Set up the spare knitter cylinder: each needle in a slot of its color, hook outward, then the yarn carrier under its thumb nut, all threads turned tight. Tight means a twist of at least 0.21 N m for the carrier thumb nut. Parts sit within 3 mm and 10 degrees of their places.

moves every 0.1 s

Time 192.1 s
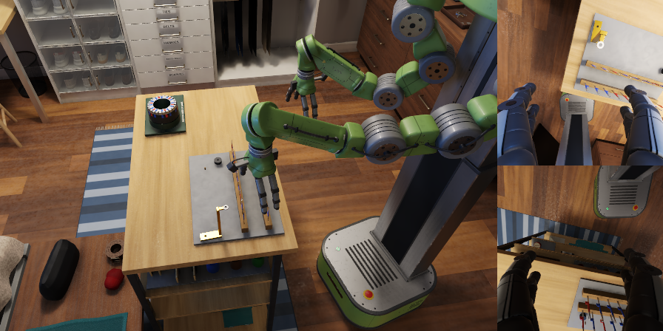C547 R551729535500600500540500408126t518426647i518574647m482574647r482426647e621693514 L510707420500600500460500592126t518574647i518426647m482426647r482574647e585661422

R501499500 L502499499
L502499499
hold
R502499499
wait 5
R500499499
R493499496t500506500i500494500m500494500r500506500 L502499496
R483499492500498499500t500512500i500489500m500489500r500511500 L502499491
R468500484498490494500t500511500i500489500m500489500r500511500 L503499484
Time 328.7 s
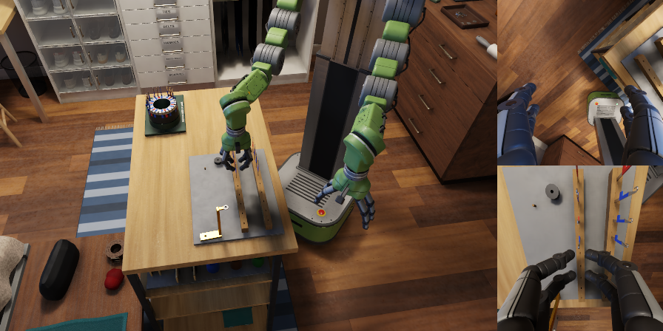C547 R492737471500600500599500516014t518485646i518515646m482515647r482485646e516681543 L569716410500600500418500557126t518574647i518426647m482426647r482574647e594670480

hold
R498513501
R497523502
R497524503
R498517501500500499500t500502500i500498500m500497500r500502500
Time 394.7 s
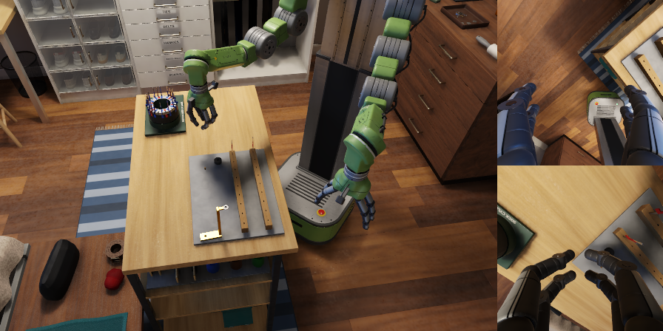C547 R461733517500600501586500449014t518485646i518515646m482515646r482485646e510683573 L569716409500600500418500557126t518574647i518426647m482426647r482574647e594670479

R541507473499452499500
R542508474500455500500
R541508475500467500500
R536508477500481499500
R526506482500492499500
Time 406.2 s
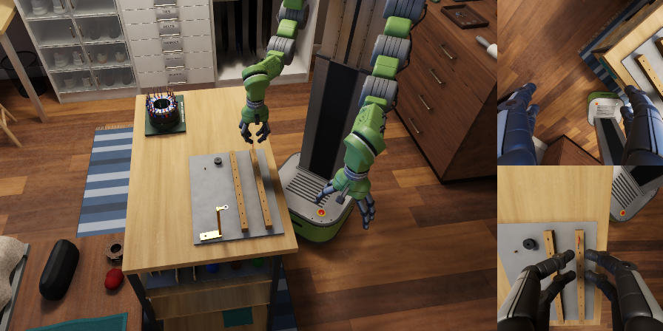C547 R507736504500600500599500516014t518485646i518515646m482515646r482485646e529691575 L569716410500600500418500557126t518574647i518426647m482426647r482574647e594670480

R497523501
R497524502
R498517501t500502500i500498500m500498500r500502500
R498510501t500504500i500495500m500495500r500505500
hold
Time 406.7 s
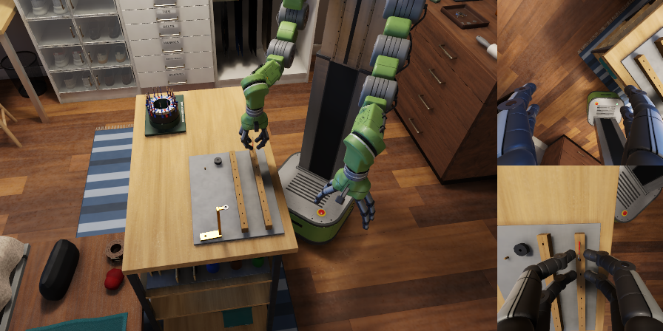C547 R507745505500600500599500515009t518488646i518512646m482512647r482488647e530696576 L569716410500600500418500557126t518574647i518426647m482426647r482574647e594670480

Rt500504500i500495500m500495500r500505500
Rt500504500i500495500m500495500r500505500
Rt500504500i500495500m500495500r500505500
Rt500504500i500495500m500495500r500505500
Rt500503498i500494497m500494497r500506497
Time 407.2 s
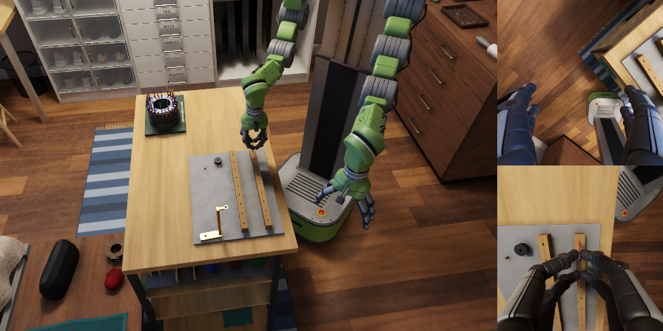C547 R507745505500600500599500515000t518492647i518507647m482507647r482493647e530696576 L569716410500600500418500557126t518574647i518426647m482426647r482574647e594670480

Rt500513493i500479488m500480488r500520488
Rt500522486i500467477m500468477r500532477
Rt500525484i500465474m500465474r500535474
R499501499i500466476
R499499499m500466476r500534476
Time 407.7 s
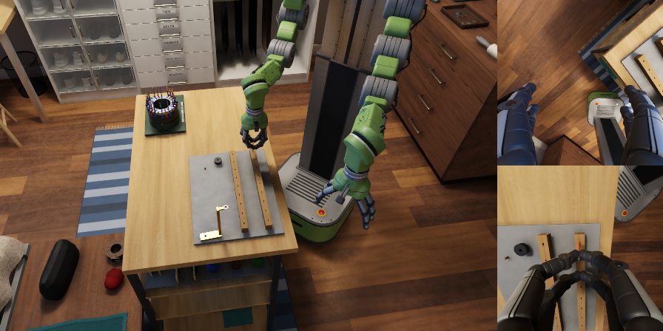C547 R507745505500600500599500515000t518494645i518505645m482505645r482495645e530696576 L569716410500600500418500557126t518574647i518426647m482426647r482574647e594670480

R498494499t500524486
R498489500
R499483500
R498477500
R492473502500501500500
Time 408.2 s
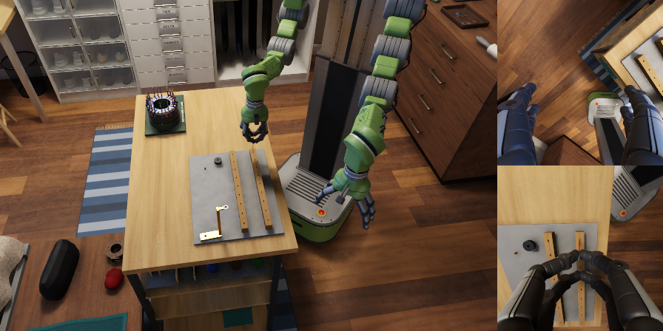C547 R507735505500600500599500515000t518494645i518505645m482505645r482495645e530692576 L569716410500600500418500557126t518574647i518426647m482426647r482574647e594670480

R482470506500504500500
R465472513501515500500
R449476519501527500500e487479503 Le505503500
R442481521500538500500e485478504 Le505504499
R443485522500545500500e485480504 Le505504499
